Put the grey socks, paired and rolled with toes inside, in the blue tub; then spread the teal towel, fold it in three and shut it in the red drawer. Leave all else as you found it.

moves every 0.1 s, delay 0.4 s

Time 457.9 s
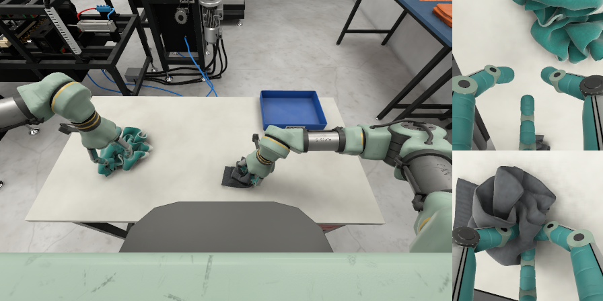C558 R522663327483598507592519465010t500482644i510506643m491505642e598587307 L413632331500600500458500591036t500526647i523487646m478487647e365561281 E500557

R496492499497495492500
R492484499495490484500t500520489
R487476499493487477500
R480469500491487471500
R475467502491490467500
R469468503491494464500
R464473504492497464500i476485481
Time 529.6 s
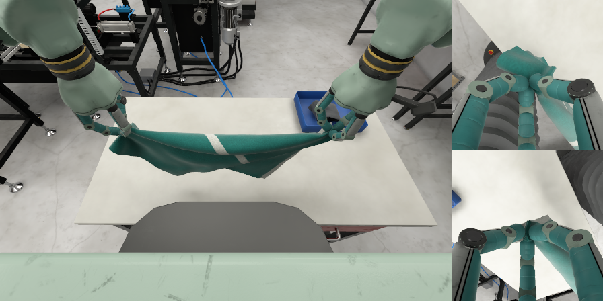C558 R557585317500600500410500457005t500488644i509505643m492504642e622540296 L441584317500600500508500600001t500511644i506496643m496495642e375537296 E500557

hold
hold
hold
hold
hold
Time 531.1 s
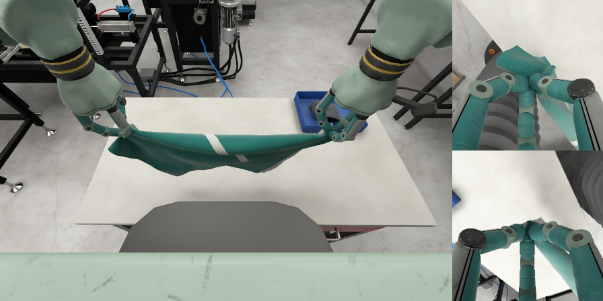C558 R557585317500600500410500457005t500488644i509505643m492504642e622540295 L441585317500600500508500600001t500511644i506496643m496495642e375537296 E500557

hold
hold
hold
hold
hold
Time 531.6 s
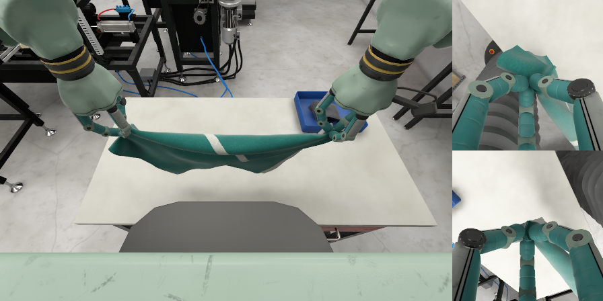C558 R557585317500600500410500457005t500488644i509505643m492504642e622540295 L441585317500600500508500600001t500511644i506496643m496495642e375537296 E500557

hold
hold
hold
hold
hold
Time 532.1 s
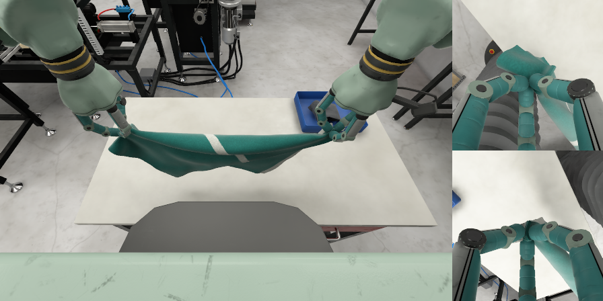C558 R557585317500600500410500457005t500488644i509505643m492504642e622540295 L441585317500600500508500600001t500511644i506496643m496495642e375537296 E500557

hold
hold
hold
hold
R500503499 L500502499
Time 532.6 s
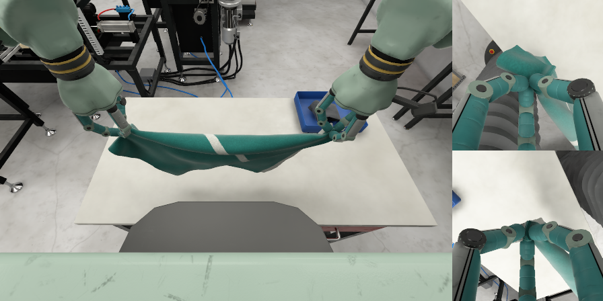C558 R557585317500600500410500457005t500488644i509505643m492504642e622540295 L441585317500600500508500600001t500511644i506496643m496495642e375537296 E500557

R500508499 L500507500
R500516500 L500516500
R500524501 L500524501
R500532503 L500533503
R500538505 L500538506
R500539510 L500539511
R501537516 L500537516
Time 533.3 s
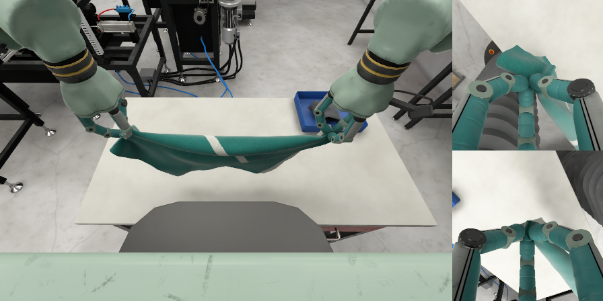C558 R557587317500600500410500457005t500488644i509505643m492504642e623542296 L441587317500600500508500600001t500511644i506496643m496495642e375538296 E500557

R501532524 L500533524
R500528531 L500529530
R500524537 L500524537
R500522541 L500521541
R501522543 L500521543
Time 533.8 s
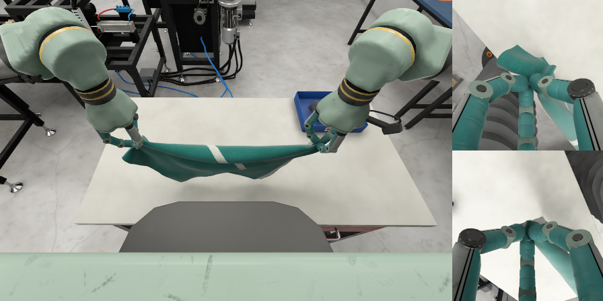C558 R557601320500600500410500457005t500488644i509505643m492504642e623550296 L441601321500600499508501600001t500511644i506496643m496495642e375547297 E500557

R501523544 L500523544
R500527544 L500527544
R500531544 L499531544
R500535544 L499535545
R500539544 L499539544
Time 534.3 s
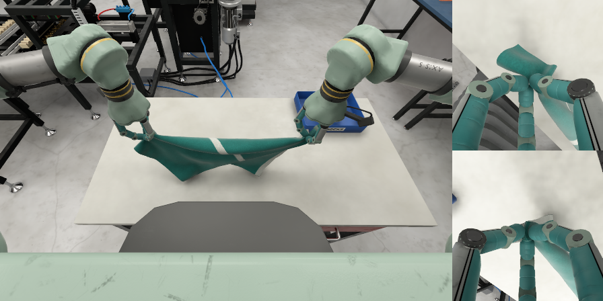C558 R557612335500600500410500457005t500488644i509505643m492504642e618556300 L441612336500600499508501600001t500511644i506496643m496495642e380552302 E500557

R500541544 L500541544
R501543542 L500541542
R501544540 L500540540
R501544538 L500539538
R500545535 L500537535
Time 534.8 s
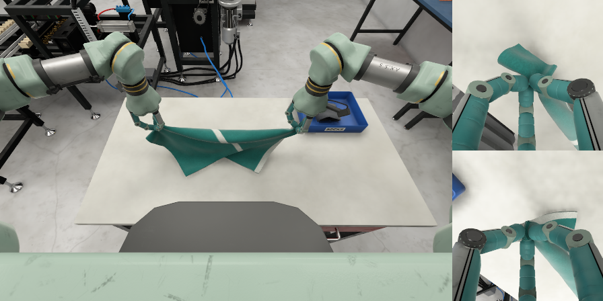C558 R557625353500600499410499457005t500488644i509505643m492504642e610562307 L441625354500600499508501600001t500511644i506496643m496495642e388558308 E500557

R500544533 L500535533
R500540529 L500530528
R500534524 L500526524
R499525517 L500519517
R499517511 L500513511
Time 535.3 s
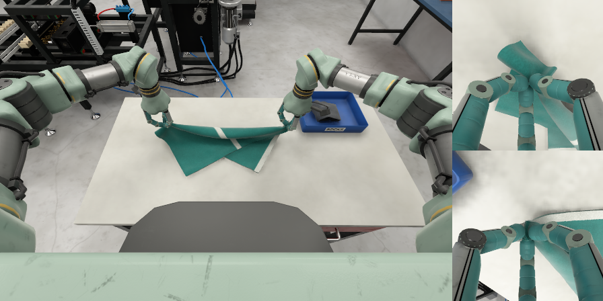C558 R557643370500600499410499457005t500488644i509505643m492504642e598571313 L441642370500600499508501600001t500511644i506496643m496495642e400567315 E500557

R500509505 L500506506i477514480
hold
hold
hold
hold
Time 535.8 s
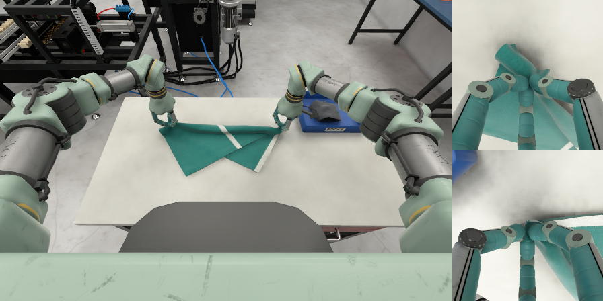C558 R557656379500600499410499457005t500488644i509505643m492504642e585579317 L441652379500600499508501600001t500511644i506496643m496495642e411574318 E500557

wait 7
Rt500517490i479488485m520489486
Rt500503497i493496495m505497496
Rt500487502i511507503m488507504
Rt500482503i517511504m482511505
Rt500481503i519512504m480513505
Rt500491501i511507502m488508502
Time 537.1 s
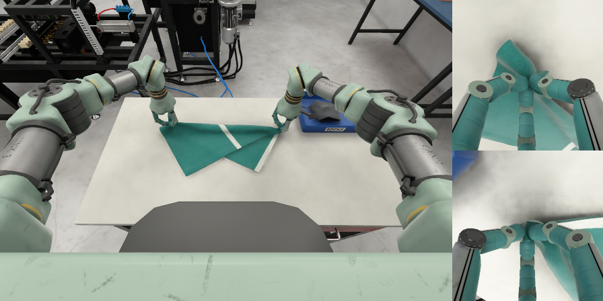C558 R557658381500600500410500457005t500488644i509505643m492504642e584580317 L441653381500600499508501600001t500511644i506496643m496495642e413574319 E500557

Rt500498500i504502500m496503500
hold
Rm501499500
hold
hold
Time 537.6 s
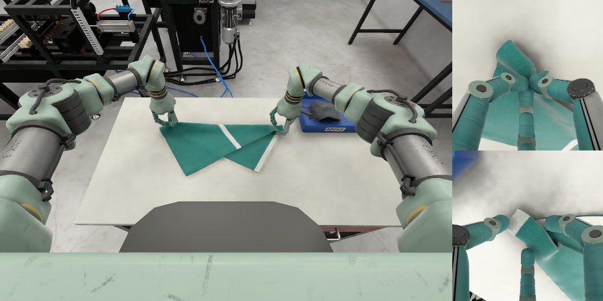C558 R558658381500600500410500457048t500468647i527516647m472516647e584580317 L441653381500600499508501600001t500511644i506496643m496495642e413574319 E500557

hold
R499497498
R498496498
R495488495
R489477490
R480465484500499500500
R469458478500497500500 L500498497
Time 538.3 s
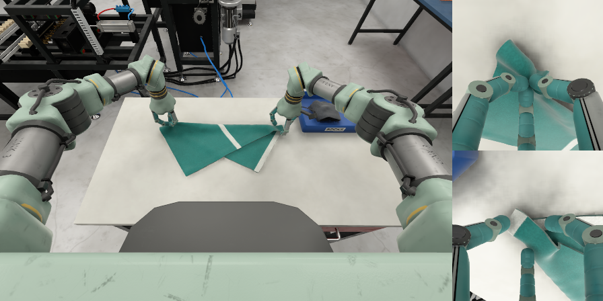C558 R557658380500600500410500457046t500469647i527515646m473515647e584580317 L441653381500600499508501600001t500511644i506496643m496495642e413574319 E500557

R456461473500494500500 L500498496
R442472469499489500500 L500498495
R431483467499486500500 L500498495
R423492466499483500500 L500498494
R419497465500482500500 L500497494
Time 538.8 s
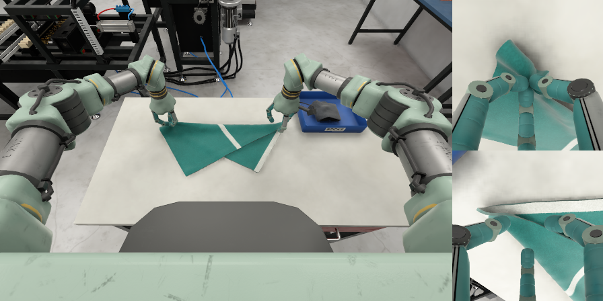C558 R552650377500600500410500456046t500469647i527515646m473515647e588575317 L441653381500600499508501600001t500511644i506496643m496495642e413574319 E500557

R418500465500481500500 L500497493
R418500464500480500500 L500496493
R418501464500480500500 L500497493
R418500464500480500500 L500497493
R419501464500481500500 L501497493
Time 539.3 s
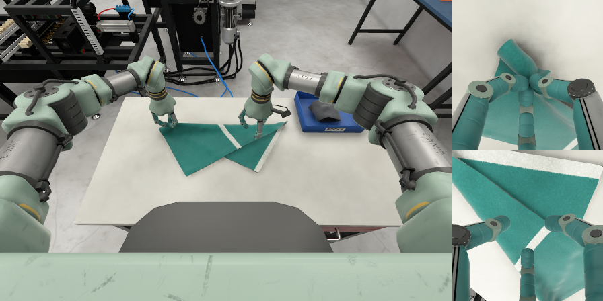C558 R522643363500600500421500438046t500469647i527515646m473515647e580572321 L442653379500600500508500600001t500511644i506496643m496495642e411574318 E500557

R420500465500481500500 L501497494
R423500466500482500500 L501497494
R433500470500484501500 L500497495
R448500476500487501500 L500497495
R466499484500491501500
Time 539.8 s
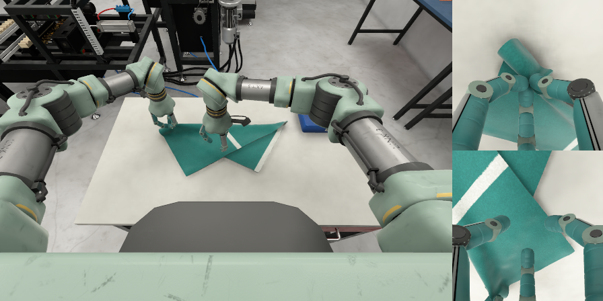C558 R492643351501600500439500421046t500469647i527515646m473515647e557573325 L442653378500600500508500600001t500511644i506496643m496495642e409574318 E500557

R483499491 L502498497
hold
hold
hold
hold
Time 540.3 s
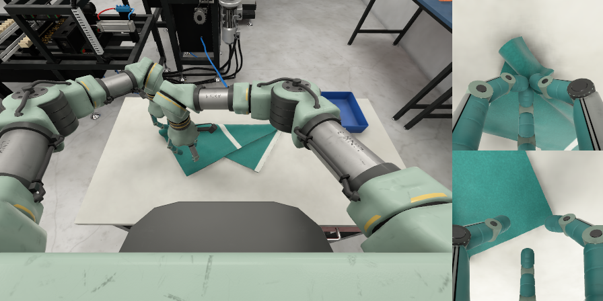C558 R466644340501600500458500409046t500469647i527515646m473515647e535574323 L442652376500600500508500600001t500511644i506496643m496495642e408573317 E500557

hold
hold
hold
R502498499 L502497498
hold
hold
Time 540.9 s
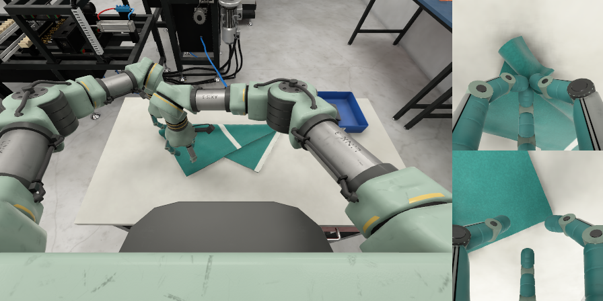C558 R465644340500600500459500409046t500469647i527515646m473515647e533574322 L442652376500600500508500600001t500511644i506496643m496495642e408573317 E500557

L501498499
hold
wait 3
R501506498
R500514498
R499528497
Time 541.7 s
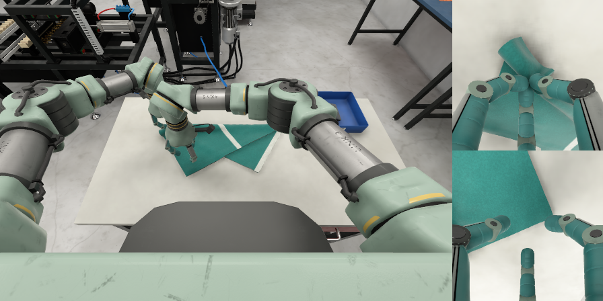C558 R465644340500600500459500409046t500469647i527515646m473515647e533574323 L442652376500600500508500600001t500511644i506496643m496495642e408573317 E500557

R498537497
R499541496501500500500
R500537497
R501529498
R501520498
hold
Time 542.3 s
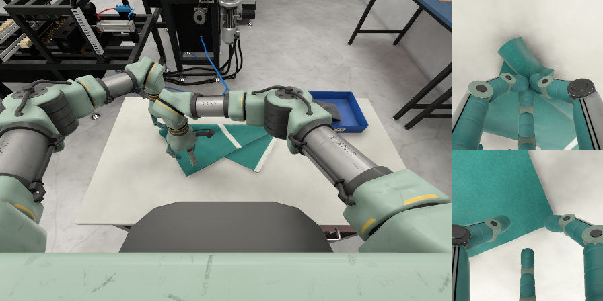C558 R465651340500600500459500409046t500469647i527515646m473515647e531578321 L442652376500600500508500600001t500511644i506496643m496495642e408573317 E500557

hold
R501500499
hold
hold
hold
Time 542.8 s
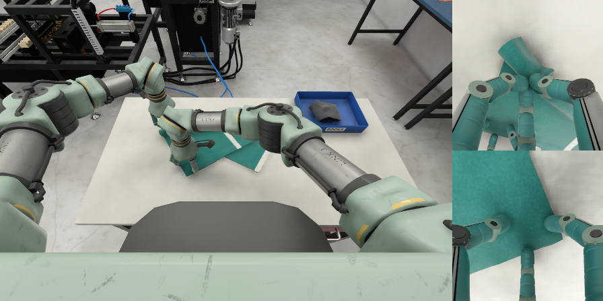C558 R464663339500600500459500409046t500469647i527515646m473515647e529585317 L442652376500600500508500600001t500511644i506496643m496495642e408573317 E500557

R501500499
R501501499
R501503499
Ri500500501
Rt500504499i496498499m505497499
R501502499t500513496i484491494m516490494
Rt500522491i474485486m526485486
R501502499t500520491i476486487m524486486
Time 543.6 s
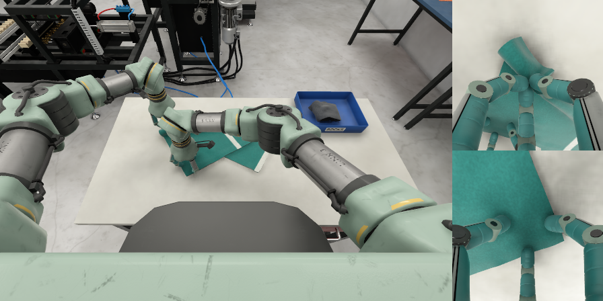C558 R464664339500600501459501409046t500469647i527515646m474515646e529586317 L442652376500600500508500600001t500511644i506496643m496495642e408573317 E500557

Rt500509497i490494496m510494496
R501500498t500501502i500501503m499501503
R501501498t500498503i503503505m496503505
R501503498t500499502i503502504
Rt500500502m497501504
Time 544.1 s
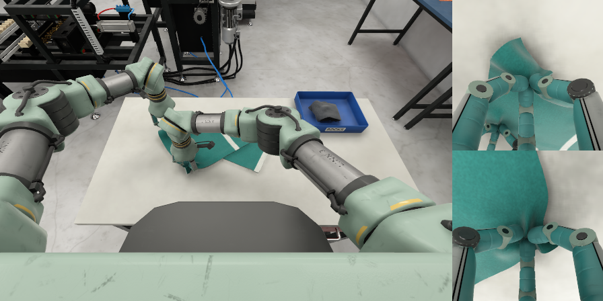C558 R464665339500600500459501409004t500486640i508504638m493503637e529586317 L442652376500600499508501600001t500511644i506496643m496495642e408573317 E500557

Ri502501502m498501503
R502502498t500498503i503501503m497501503
Ri504502503m496502503
Rt500496502m495502502
R501503499t500493502i507504502m492504502
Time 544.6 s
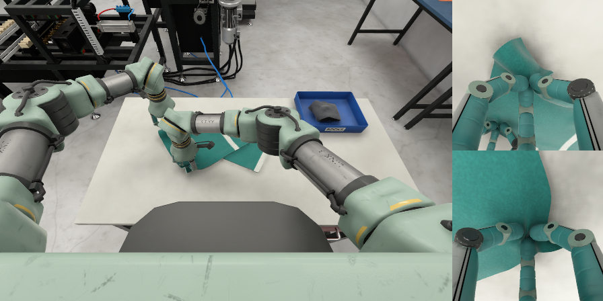C558 R464665340500600501459501409008t500486643i510506643m491505643e528586317 L442652376500600500508500600001t500511644i506496643m496495642e408573317 E500557

Rt500489503i510505503m489506503
Rt500488503i511506503m489506503
R502502499t500488503i511506503m489506503
Rt500489502i511506503m489506503
Rt500490502i511505503m488505503
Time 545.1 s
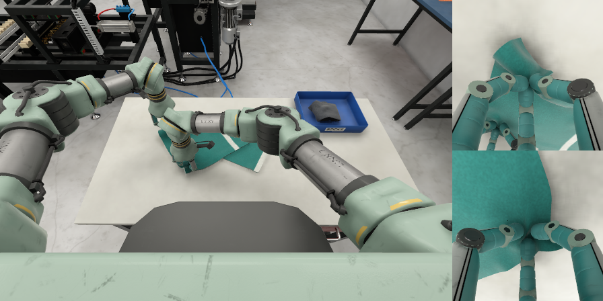C558 R464665340500600501459501409012t500485644i512507644m488507644e528586317 L442652376500600500508500600001t500511644i506496643m496495642e408573318 E500557

Rt500491502i511505503m488505503
R503503499t500501500i500499500m500499500
Rt500512496i487491494m513491494
Rt500521491i476485486m524485486
R502502499t500523489i474484482m527484482
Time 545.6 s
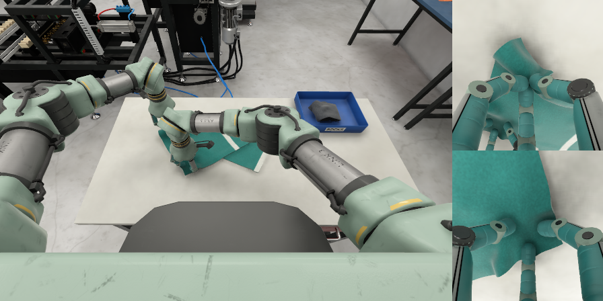C558 R464664340500600501459501409030t500475645i518512645m482512645e528586317 L442652376500600500508500600001t500511644i506496643m496495642e408573318 E500557

Rt500516492i481489487m519489487
R501500499t500513494i485491490m516491490
R501501499t500511495i488492492m514492492
R501502499t500509496i490494494m511494494
Rt500506498i494496497m507496497
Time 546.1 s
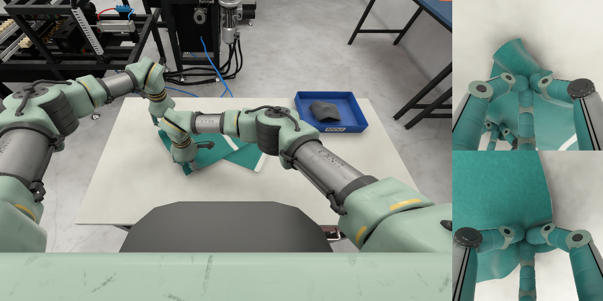C558 R464665340500600501459501409002t500488641i506504639m493504639e528586317 L442652376500600499508501600001t500511644i506496643m496495642e408573317 E500557

Rt500502500i498499500m503498500
Rt500500501i501500501m500500501
Rt500498502i503501503m498501502
Rt500503500i498498500m503498499
R501503500t500507497i492495495m509494495
Rt500514493i484490488m517490488
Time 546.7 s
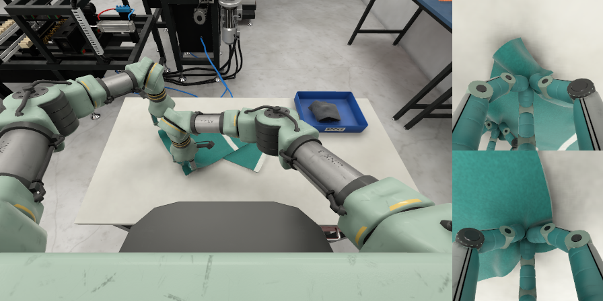C558 R464665340500600501459501409003t500488643i507505642m493505642e528586317 L442652376500600500508500600001t500511644i506496643m496495642e408573318 E500557

R501502500t500518490i479487483m522487483
Rt500518490i479487483
R501502500i479487483
Rt500518489m522486482
R500502500
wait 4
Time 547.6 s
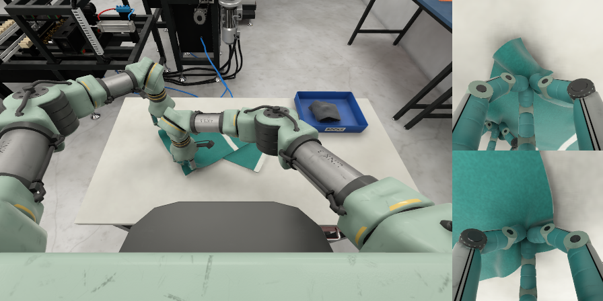C558 R464665340500600501459501409001t500489643i506505642m494505642e527586317 L442652376500600500508500600001t500511644i506496643m496495642e408573318 E500557

R501499499500499500500 L500497499500498500500
R501495499500497500500 L500496499500497500500
R501489499500495500500 L501493499500495500500
R502482500500492500500i479486482 L501491498501494500500
R504473499500490500500 L503486497501492500500
R508466500500487500500 L505483495501490500500
R513461500500485500500 L508477492501487500500
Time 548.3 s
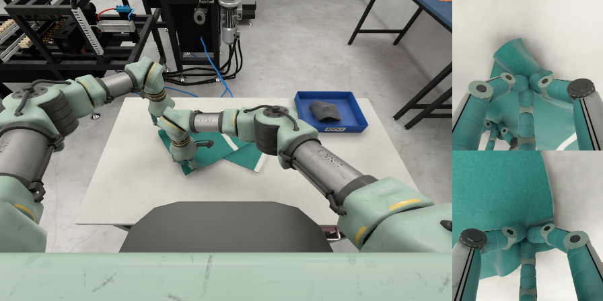C558 R463665340501600501459501409001t500489643i506504642m494505642e527586317 L442652376500600499507501600001t500511644i506496643m496495642e408573317 E500557

R519456501501482500500 L511473490502485500500
R527452502502480499500 L516468486502483499500
R534448503502478499500 L521465483503482499500
R543447504503477498500 L526460479504481499500
R550447505504476498500 L529458476504480499500
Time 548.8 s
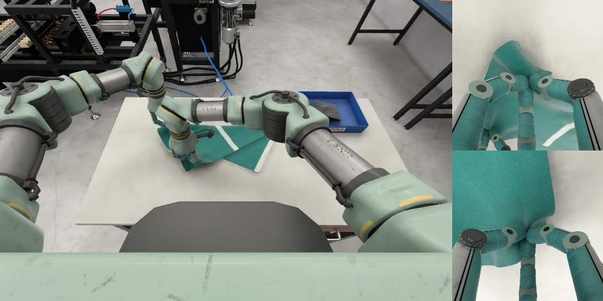C558 R466653341501600501475501403001t500489643i505504641m494504642e531579320 L443646375500600501493499600001t500511644i506496643m496495642e406571317 E500557

R557448506505476498500t500519488 L534455472505480498500
R563449507505476497500 L537453470506480498500
R566450508506477497500i480486483 L539452469506481498500
R566450509506477497500 L539450471507482498500
R562449513507479497500 L537449477507483498500
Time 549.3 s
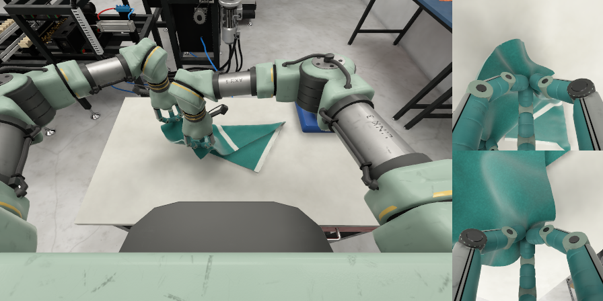C558 R481633343501600506506506400001t500489643i504504641m493504642e546563327 L452631368501600506468494595001t500511644i507496643m496495642e401565316 E500557

R557448517508481497500m524487481 L533448484509484498500
R549446522510484497500 L529446493510486498500
R542445527511486497500 L524445502511488498500
R533443532513489498500 L520443512513491498500
R526442536514492498500t500520488 L515442521514493498500
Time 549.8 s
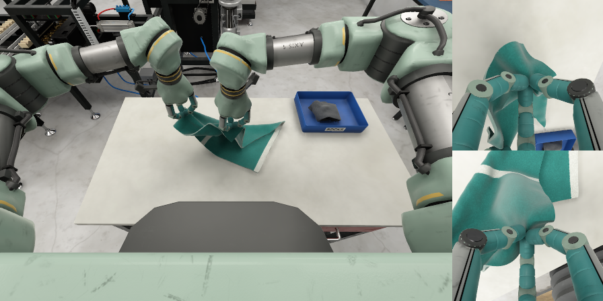C558 R506613348501599515537514408000t500489644i503504641m493503642e571544326 L467612358501599516445487582001t500511644i507497643m497495642e402558317 E500557

R517440542516495498500 L510440531516496499500
R510438546518497499500 L506439540517497499500
R505438551519498499500 L503438547518499500500
R502439553519499500500 L501439552519499500500
R501442556519500500500 L500442555520500500500
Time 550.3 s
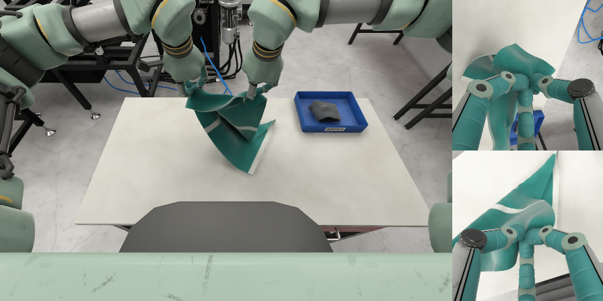C558 R521591361500595532553527419000t500488644i503504641m492503643e586529319 L475590362500595533433476570000t500511644i507497643m497495642e408545321 E500557

R500445557520500500500 L500446557520500500500e516480501
R500449559520500500500 L499450559520500500500e516483501
R500454560520500499500 L499453560520500500500e520483502
R500458561520500500500t500521487 L500458561520500500500e522490504
R500463562520500500500 L500463562520500500500e525494505
